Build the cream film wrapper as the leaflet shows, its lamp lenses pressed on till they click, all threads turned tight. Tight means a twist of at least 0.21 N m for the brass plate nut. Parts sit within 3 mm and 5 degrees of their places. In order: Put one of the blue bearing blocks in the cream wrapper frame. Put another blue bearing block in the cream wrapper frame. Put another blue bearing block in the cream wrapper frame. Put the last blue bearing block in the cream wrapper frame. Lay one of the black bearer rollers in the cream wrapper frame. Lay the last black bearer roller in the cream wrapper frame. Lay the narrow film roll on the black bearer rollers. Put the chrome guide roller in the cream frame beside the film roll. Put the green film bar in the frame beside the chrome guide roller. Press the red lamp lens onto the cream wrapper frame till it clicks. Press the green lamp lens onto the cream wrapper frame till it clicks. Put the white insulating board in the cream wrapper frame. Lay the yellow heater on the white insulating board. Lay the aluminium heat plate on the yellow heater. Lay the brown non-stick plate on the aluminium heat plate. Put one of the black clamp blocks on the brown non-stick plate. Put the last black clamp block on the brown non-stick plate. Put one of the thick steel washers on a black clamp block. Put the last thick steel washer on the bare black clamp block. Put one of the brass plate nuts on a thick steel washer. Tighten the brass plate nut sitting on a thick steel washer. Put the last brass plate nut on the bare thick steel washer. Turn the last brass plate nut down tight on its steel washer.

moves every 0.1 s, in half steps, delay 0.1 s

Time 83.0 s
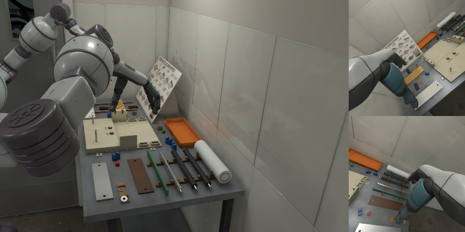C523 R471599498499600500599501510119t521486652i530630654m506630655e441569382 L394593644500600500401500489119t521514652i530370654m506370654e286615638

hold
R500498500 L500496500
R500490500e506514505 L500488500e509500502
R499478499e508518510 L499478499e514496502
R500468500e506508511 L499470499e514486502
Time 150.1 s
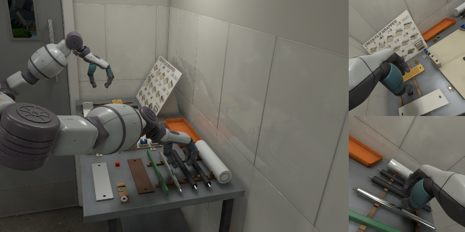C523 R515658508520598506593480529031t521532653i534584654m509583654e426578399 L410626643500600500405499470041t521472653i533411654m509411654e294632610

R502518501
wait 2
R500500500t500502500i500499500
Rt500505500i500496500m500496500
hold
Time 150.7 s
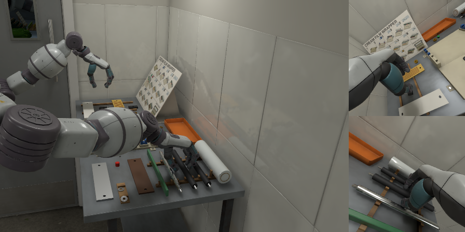C523 R515661509520598506593479529031t521533653i534584654m509583654e425580401 L410626643500600500405499470041t521472653i533411654m509411654e294632610

Rt500504500i500495500
Rt500503500i500495500m500501500
Rt500503500i500498500
Rt500503500i500501500
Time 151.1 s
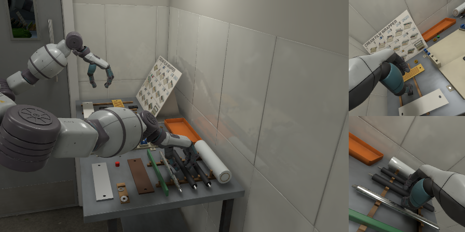C523 R516661509520598506593479529021t522538653i534579655m509580654e425580401 L410626643500600500405499470041t521472653i533411654m509411654e294632610

Rt500499500i500499500
Rt500503499i499496499m500498500
Rt500509498i499493499m500495499
Rt501513496i499492498m499494498
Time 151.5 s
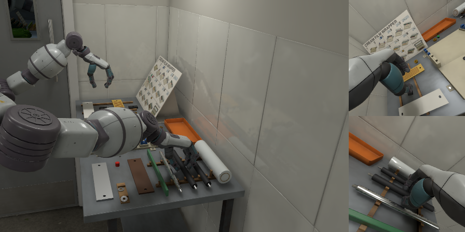C523 R515661509520598506593479529021t522539653i534578655m509581654e425580401 L410626642500600500405499470041t521472653i533411654m509411654e294632610

hold
Ri499491497m499495498
Rt501511497
hold
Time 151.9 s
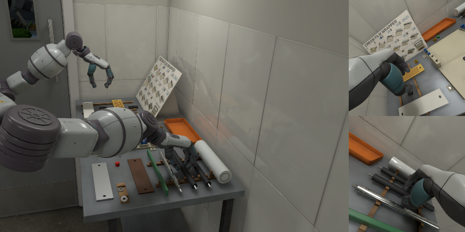C523 R515661509520598506593479529017t522541652i534578655m509579653e425580401 L410626643500600500405499470041t521472653i533411654m509411654e294632610

R500494500m500496499
R500468500
R497438505
R478436534499498502500e515468506
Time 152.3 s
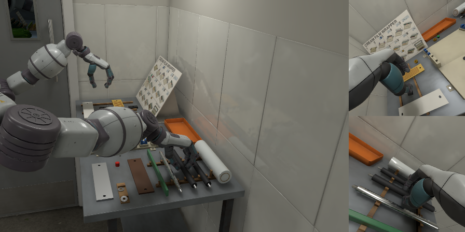C523 R516659509520598506594479529017t521541653i534577655m509578654e425579400 L410626643499600500405499470041t521472653i533411654m509411654e294633610

R457456563499498506500e520478530
R444478583498500508500e517496550
R442490591496500507500e516506560
R442498591496500507500e515508566
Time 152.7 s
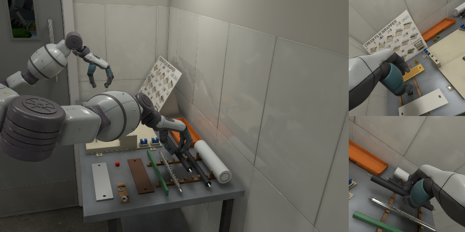C523 R508648520517598506594482529017t521541653i534577654m509578654e428575405 L410626642500600500405499470041t521472653i533411654m509411654e294632610

R440500590498500508500e511510569
R440496590499500506500e510508571
R439498589499500506500e508508574
R439502589496500507500e507510576
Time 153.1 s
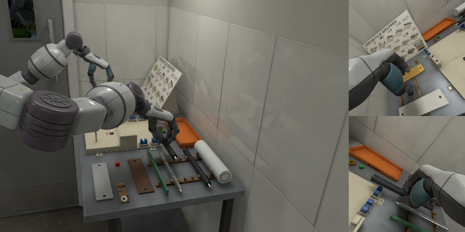C523 R495648540512599504595488530017t521541653i534577654m509578654e431577420 L410626642500600500405500470041t521472653i533411654m509411654e295632610

R443496590496500507500e505508579
R441498589498500508500e499508581
R441496589499500506500e497506581
R440498590499498506500e495506585
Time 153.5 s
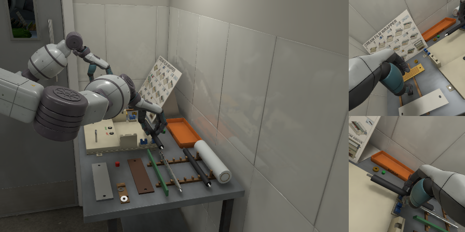C523 R481649559506600502595494530017t521541653i534577654m509578654e432579437 L410626643499600500405499470041t521472653i533411654m509411654e294633610

R439502589498500508500e492508586
R441500589499500506500e487504585
R448502581497500505500e483504580
R465518552e485510554
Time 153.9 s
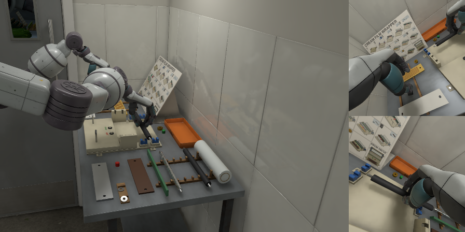C523 R468649579501600500595499530017t521541653i534577654m509578654e430580456 L410626643499600500405499470041t521472653i533411654m509411654e294633610

R482530522
R496522502
hold
hold
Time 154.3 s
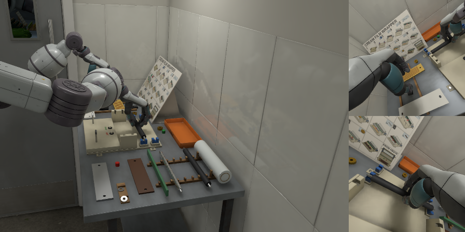C523 R463653586500600499595501530017t521541653i534577654m509578654e427583464 L410626643500600500405499470041t521472653i533411654m509411654e294633610

Rt503512497m500495498
R499500502
hold
hold
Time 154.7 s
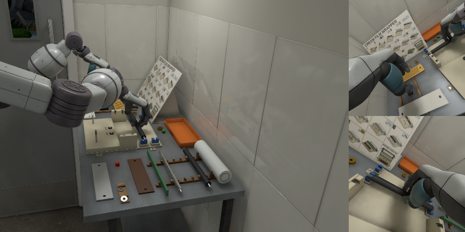C523 R463653586500600499595500530017t521541653i534577654m509578654e427583463 L410626643500600500405499470041t521472653i533411654m509411654e294633610

R500500500
hold
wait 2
R501498503500502500500
R502500504498506499500
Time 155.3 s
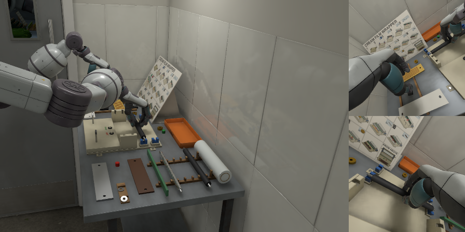C523 R463653586500600499595500530017t522541653i534577654m509578654e427583464 L410626643500600500405499470041t521472653i533411654m509411654e294633610

R501504503
R499508502
R500510500500502500500
R500510500
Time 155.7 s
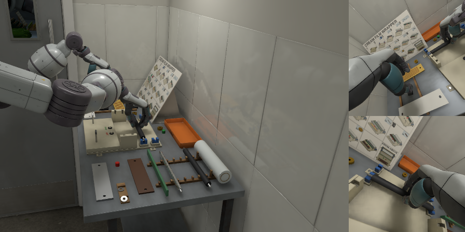C523 R464655587500600498596500527017t522541653i534577654m509578654e426584465 L410626643500600500405499470041t521472653i533411654m509411654e294633610

R500510500
R500510500
R500506500
hold
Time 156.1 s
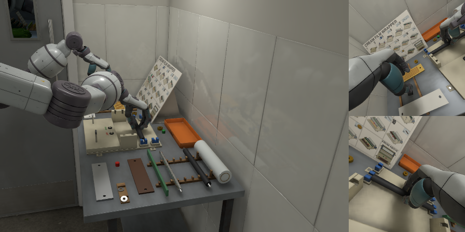C523 R464657587500600499596500527016t522541653i534577654m509578654e426585466 L410626643500600500405499470041t521472653i533411654m509411654e294633610

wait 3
R501500498
R499500497
hold
hold
R500502500t502509498i499494499m500497499
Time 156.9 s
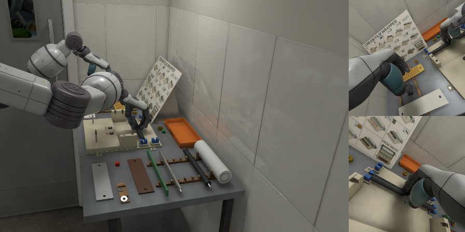C523 R464657586500600499596500527016t522541653i534577654m509578654e426585466 L410626643500600500405499470041t521472653i533411654m509411654e294633610

Rt501503499i500498499m500499499
Rt500499500i500501500m500501500
hold
Rt500499500i500501500m500501500
Rt500499500i500501500m500501500
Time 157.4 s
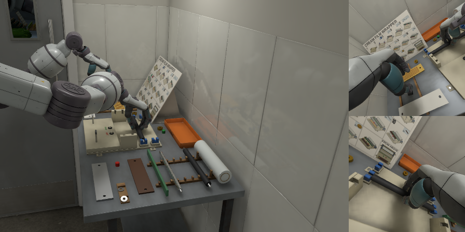C523 R464657586500600499596500527019t522539653i534578655m509579654e426585466 L410626642500600500405499470041t521472653i533411654m509411654e294633610

Rt500497500i500503500m500503500
Rt500496500i500504500m500505500
Rm500503500
Rt500497500
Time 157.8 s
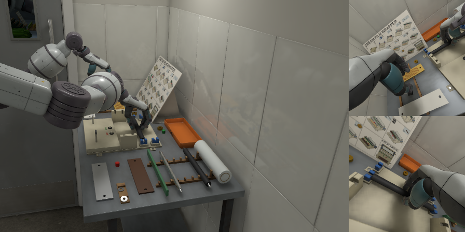C523 R464658586500600499596500527025t521537653i534581655m509583654e426585466 L410626642500600500405499470041t521472653i533411654m509411654e294633610

R500494500t500498500i499501500m500499501
R500470500t500498500e508480498
R505446496t500500501i499499500m500500501e515470490
R524450470500498496500t500501500e520474465
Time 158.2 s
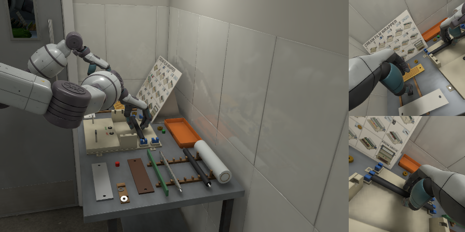C523 R463655586500600498596500527029t521534653i534583655m509583654e426584465 L410626643500600500405499470041t521472653i533411654m509411654e294633610

R542474439502498492500t501505499i500497499m500498499e519486435
R557488422504500489500t500501500i500499500m500498500e517492420
R561494420505500487500t500499500e513494418
R557504418504498486500e509500417
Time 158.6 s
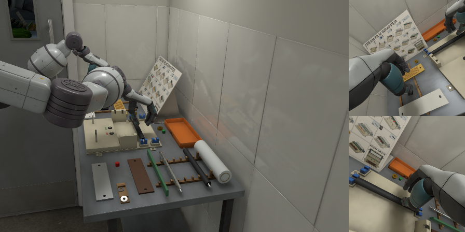C523 R472647576506600500596494527025t522536653i533581654m509582654e430580453 L410626643500600500404500470041t521472653i533411654m509411654e294632610

R558502420504498486500e506498418
R557500422504498486500e502496420
R558502420505498487500e499496423
R559502419505500487500e496496424
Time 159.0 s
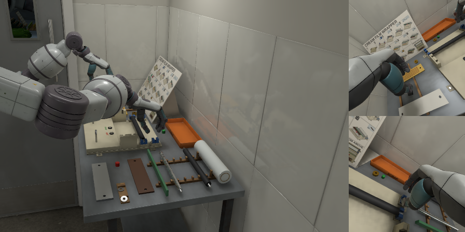C523 R485648558517599503594483528027t521534653i533582655m509582655e432579436 L410626643500600500405500470041t521472653i533411654m509411654e294633610

R559502419505500487500e494498427
R556504419504498486500e493500429
R558502420504498486500e489498431
R559502419505500487500e487498435
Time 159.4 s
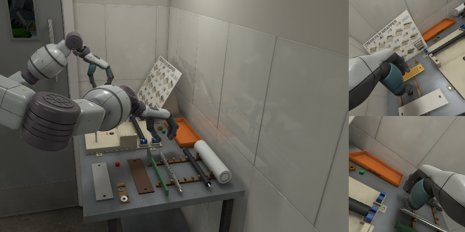C523 R498648541527596507592472528027t521534653i533582655m509582655e431578419 L410626642500600500404499470041t521472653i533411654m509411654e294633610

R559502419505500487500e485500438
R558504420505498487500e483502442
R556500424504498486500e483502446
R548500433504500489500e486502457
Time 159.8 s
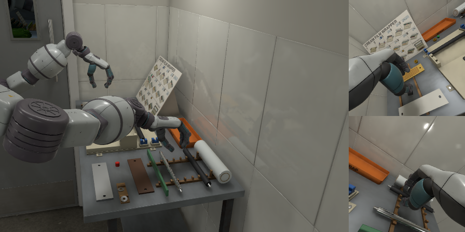C523 R512648523536593510588463528027t521534653i533582655m509582655e427578406 L410626642500600500405500470041t521472653i533411654m509411654e294632610

R537506448502500492500e487504467
R527502465501500494500e492502479
R515500479502500497500e495502485
R506502490501500498500e498502492
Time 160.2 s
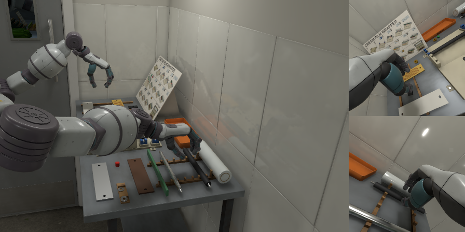C523 R521648512542590512586456528027t521534653i533582655m509582655e425578399 L410626642500600500405500470041t521472653i533411654m509411654e294632610

R502500497
hold
hold
R512522507501500498500
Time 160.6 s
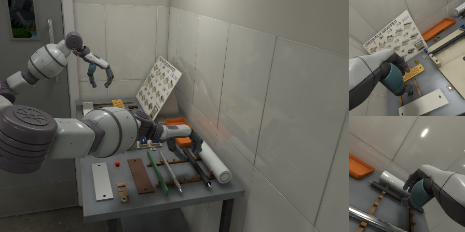C523 R521648510543590513585456528027t521534653i533582655m509582655e425578397 L410626643500600500405500470041t521472653i533411654m509411654e295633610

R522544513501502498500
R522550513
R519538511e500518528
R516530505501500498500e500512521
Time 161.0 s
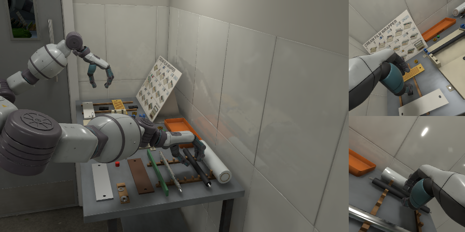C523 R526657513543589513585455527027t521534653i533582655m509582655e425583403 L410626643499600500405499470041t521472653i533411654m509411654e294633610

R510524503
R504516500
hold
R502500501
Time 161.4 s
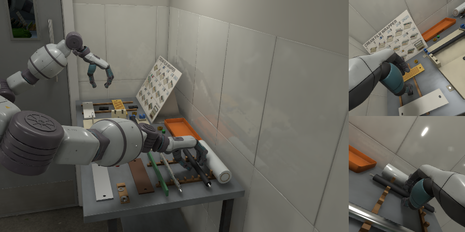C523 R527661513544589513585454527027t521534653i533582655m509582655e424585406 L410626642500600500405499470041t521472653i533411654m509411654e294633610

Rt500501500i500498500m500498500
Rt500504500i500495500m500494500
Ri500495500
Rt500504501i500495500m500494500
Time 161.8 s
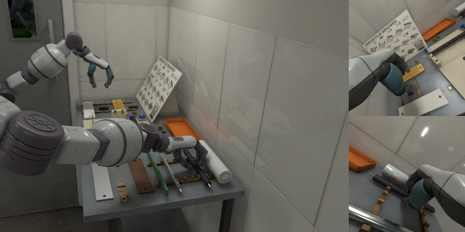C523 R528661513544589513585454527022t521536653i533579655m509578655e424586406 L410626643500600500405499470041t521472653i533411654m509411654e294633610

Rt500503500i500500499m500500499
Rt500500499i500498500m500498499
Rt500505498i500496499m499495498
Rt501510497i499493498m499492497
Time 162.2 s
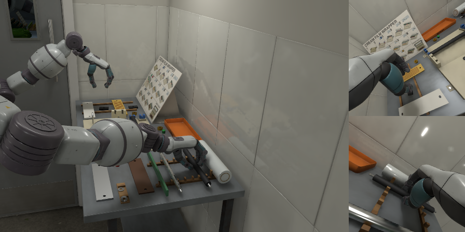C523 R528661513544589513585454527019t521538653i534578655m509578655e425586406 L410626643500600500405499470041t521472653i533411654m509411654e294633610

Rt501513497i499492498m499491497
hold
Ri499493498
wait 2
R498468499
R495438504
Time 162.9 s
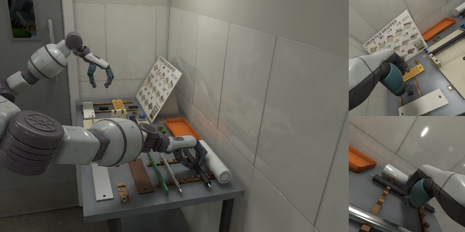C523 R528661513544589513585454527016t521540653i534576655m509576655e425586406 L410626643500600500405499470041t521472653i533411654m509411654e294633610

R479432532500500504500e517460503
R459456562497500512500t500504499i500497499m500498499e522466529
R451478580495500513500t499489503i501505502m501504502e523480548
R468496555495500509500t499492503i501502502m501501502
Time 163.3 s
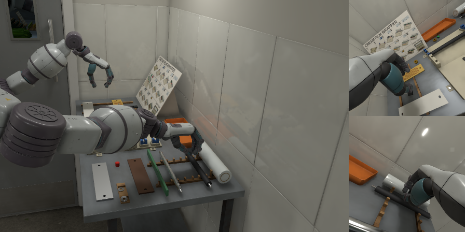C523 R523649520540591513586458527000t522551650i533569653m508568652e427579407 L410626642500600500405500470041t521472653i533411654m509411654e294632610

R490498522t499496503i501500502m500499502
Rt500502501i500496500m500497501
R500498496502500501500t500504500i500495500m500496500
Rt500505500i500495500m500496500
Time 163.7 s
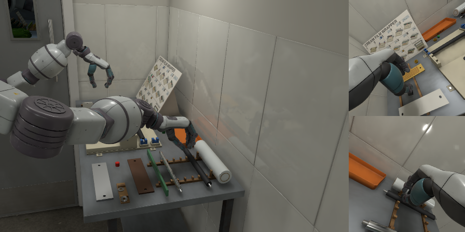C523 R519648527537592511588461528004t521545653i534570655m509568654e429578412 L410626643500600500405499470041t521472653i533411654m509411654e295633610

Ri500496500
Rt499500500i500501500m500503500
R503502483500500496500t500495500i500507500m500507500
R507506460502500492500t500491500i500510500m500510500
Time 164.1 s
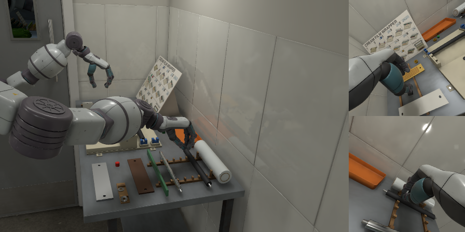C523 R519648527537592511588462527000t521549653i534565655m509565654e429578411 L410626643500600500405499470041t521472653i533411654m509411654e294633610

R510508443504502489500t500489500i500511500m500511500
R511508437504502486500t500490500i500510500m500510500e482512452
R510508448503502488500
R508506463502500492500
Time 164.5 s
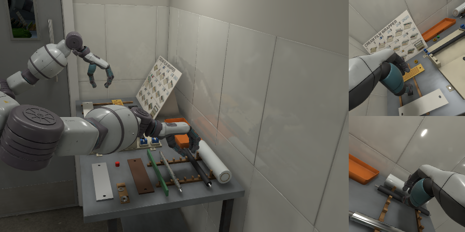C523 R521650516544589513585454526020t521538653i534578655m509578654e426581403 L410626642500600500404500470041t521472653i533411654m509411654e294633610

R503506479502500497500
hold
hold
R514520504498500499500
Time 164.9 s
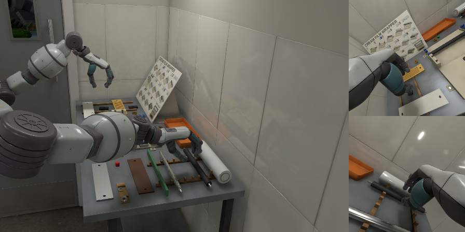C523 R522650511547587514583451525026t521535653i534581655m509581654e424582398 L410626643500600500405500470041t521472653i533411654m509411654e294633610

R527540509
R526546511
R522536506e501514526
R517528503e501510522
